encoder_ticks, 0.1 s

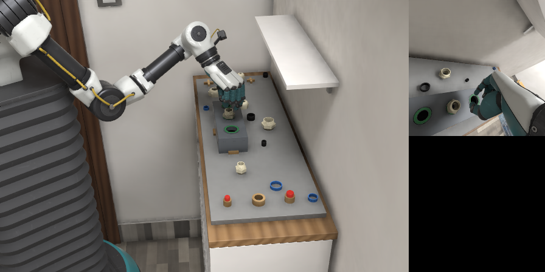R joints 27 6 88 -30 -99 61, 509 -365 129, 1 0 -100, 32 -95 0, 9, tips 15 30 123, 16 64 124, 7 43 72, -10 40 64, -21 39 58. Torso joints 440. Base. Camera -230 -1314 796, 47 70 -54, 82 -58 -3
2354,2114,3048,1711,925,2740,9,15,30,123,16,64,124,7,43,72,-10,40,64,-21,39,58,440,0,0,2048

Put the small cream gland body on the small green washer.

2259,2248,3151,1886,967,2669,17,15,25,124,16,69,126,7,44,74,-10,40,66,-21,39,59,440,0,0,2048
